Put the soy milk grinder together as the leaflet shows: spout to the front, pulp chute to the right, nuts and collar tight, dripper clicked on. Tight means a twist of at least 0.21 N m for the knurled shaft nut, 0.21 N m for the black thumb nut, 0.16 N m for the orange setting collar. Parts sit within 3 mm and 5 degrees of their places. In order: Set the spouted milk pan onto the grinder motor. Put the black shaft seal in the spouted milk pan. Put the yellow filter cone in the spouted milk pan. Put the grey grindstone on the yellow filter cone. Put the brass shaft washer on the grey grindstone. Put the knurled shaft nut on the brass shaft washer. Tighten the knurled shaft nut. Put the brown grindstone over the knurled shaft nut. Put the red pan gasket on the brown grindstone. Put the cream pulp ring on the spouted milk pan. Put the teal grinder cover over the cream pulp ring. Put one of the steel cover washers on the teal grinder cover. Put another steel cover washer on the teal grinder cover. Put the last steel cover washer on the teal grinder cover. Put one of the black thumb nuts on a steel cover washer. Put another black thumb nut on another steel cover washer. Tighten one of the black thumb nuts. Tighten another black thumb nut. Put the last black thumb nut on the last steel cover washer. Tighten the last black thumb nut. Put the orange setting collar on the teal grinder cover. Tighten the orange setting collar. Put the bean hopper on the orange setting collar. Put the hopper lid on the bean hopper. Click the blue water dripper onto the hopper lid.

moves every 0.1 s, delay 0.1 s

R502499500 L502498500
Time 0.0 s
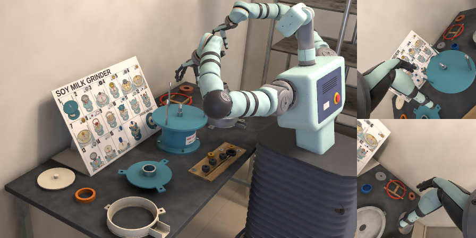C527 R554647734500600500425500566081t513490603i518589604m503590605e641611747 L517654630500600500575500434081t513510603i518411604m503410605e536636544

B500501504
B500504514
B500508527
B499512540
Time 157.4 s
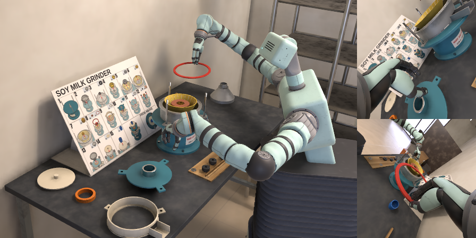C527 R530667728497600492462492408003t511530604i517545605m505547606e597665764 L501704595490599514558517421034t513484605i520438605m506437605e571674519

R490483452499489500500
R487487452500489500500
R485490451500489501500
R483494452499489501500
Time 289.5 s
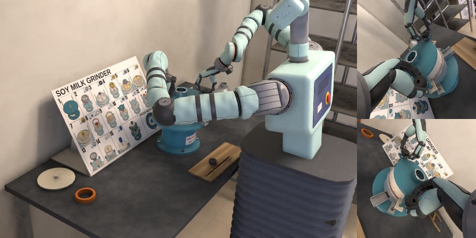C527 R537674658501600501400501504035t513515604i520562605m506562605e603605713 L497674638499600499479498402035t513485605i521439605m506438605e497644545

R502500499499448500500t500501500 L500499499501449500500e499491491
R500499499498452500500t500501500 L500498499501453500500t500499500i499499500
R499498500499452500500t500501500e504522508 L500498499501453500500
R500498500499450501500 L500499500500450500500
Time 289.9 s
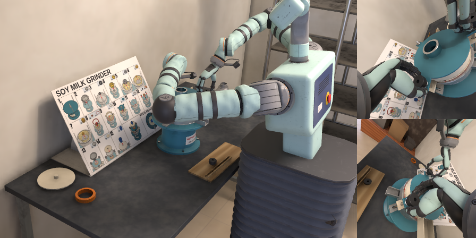C527 R537674658501600502425502434034t513516604i520562605m506562605e609611718 L497674637501600499552499414035t513484605i520438605m506437606e497639544

R501499499498447500500t500505500i500495500m500495500 L501498500500447500500t500494500i500505500m500506500
R501498499498446500500 L501498500500446501500
R501498498498454500500t500505500m500495500 L501498499499455501500i500505500m500506500
R502498498499471500500t500504500i499500500m500500499 L501497499499471501500t500500499i500505500m500506500
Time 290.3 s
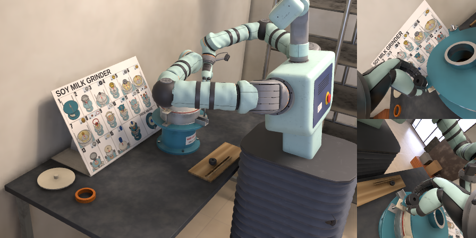C527 R537674658500600500491500400027t513520604i521559605m506559606e600624716 L496675637501600500596499473027t512482605i520442605m506442606e496630559

R501498498500498500500t500502499i499498499m500498499 L502497499499498501500t500498500i500501500m500501500
R501499499501530500500t500508498i499496499m499495498 L502498499499529500500t501492498i500502499m499504498
R501499499501549500500t500514496i499492498m499492498e526479509 L502499499500548500500t501485497i499505499m499506497
R500498499500554500500t501515496i499491498m499491497 L502498499501554500500t501482495i499507498m499509496
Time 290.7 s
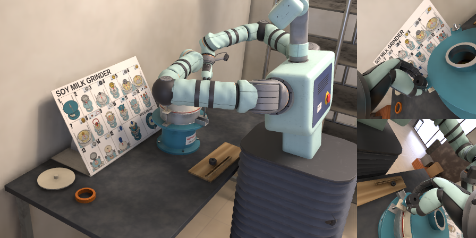C527 R537675658500600501460501408025t513521604i520559605m505558605e605620718 L497674638501600499584499445024t513480604i520443605m505442606e496635553

R500498500500553501500 L501498499501554500500t500484496i499508498
R500498500500549501500i499493499m500493498 L500498500501550500500m500511496
R501498500499547501500t500515496 L500498500501548500500
R501498500499549501500 L501498500501549500500
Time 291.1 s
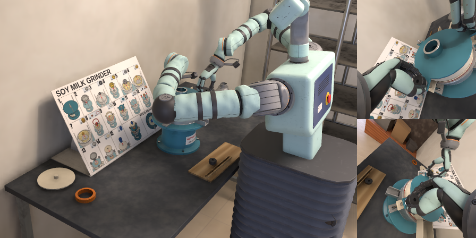C527 R538675658501600501408501461024t513521604i520558605m505558605e609607717 L497675637500600499522499402023t513479604i520444605m505443605e497642543

R500498501500552501500 L501498500500551500500
R500498501500554501500 L501498500500554499500
R500498500500555501500 L501498500501555499500
R500498501500555501500e458470459 L502498501501555499500
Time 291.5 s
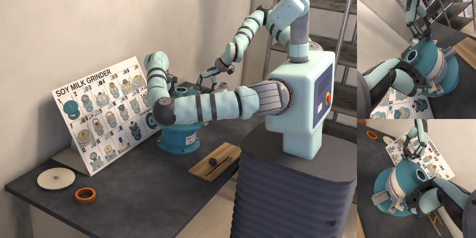C527 R537675658500600500408500539024t513520604i520557605m505557605e596601708 L497675637500600499445499416023t514479604i520444605m505443605e497645550

R500497501501552500500t500512497i499495499m500495499 L502498501500552500500t499488497i499505499m500507498
R501497501501536500500t500505499i500499499m500499499 L502497501500536500500t499496499i500502499m500502499
R501497501500519500500t501501500i500502500m500501500 L503497501500518500500t500501500i500499500m500499500
R502497501500509500500t502500500i500503500m500502500 L503498501500508500500i500499500m500499500
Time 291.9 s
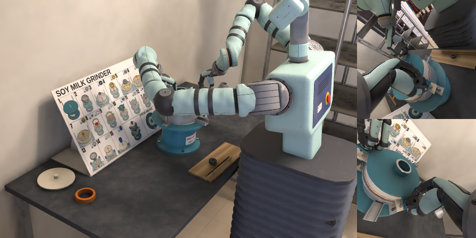C527 R537674659500600500442500582026t511518604i520557605m505557605e585592693 L497674637500600500409500458025t514481605i520444605m505443606e498643563

R502498500500502500500t502500499i500503500m500503500 L502498501500501500500t500501500i500497500m500497500
R501499500500480499500t501500499i500503500m500504500 L502498501499480501500t499501500i500497500m500497500
R501500500499457499500t501499500i500503500 L501499501499457501500t499502500i500496500m500496500
R502500500499447500500t500499500m500502500 L501499501500447500500i500497500m500497500e498510461
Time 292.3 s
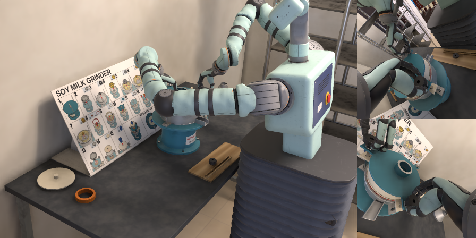C527 R537674658501600500421500561032t514516604i520561605m505561605e590596701 L497675637499600499426499433031t514483605i520440605m505439606e497644556

R502499500500445500500 L501498500501445500500
R502499500500445500500 L501498500501445500500t499500500i500498500
R502500500499445500500i500501500m500501500 L501498499501445500500i500499500
R502499500498448500500 L501498499501449500500
